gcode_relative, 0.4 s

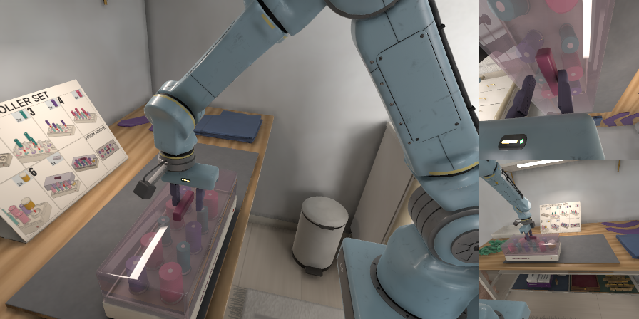R 549 -13 158, 1 0 -100, 100 -1 1, 39. Base. Camera 364 413 523, 13 -86 -50, -98 -19 7

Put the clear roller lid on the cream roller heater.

G91 G1 X-26.0 Y0.9 Z60.0 A0.0 B0.0 C0.0 S72.0
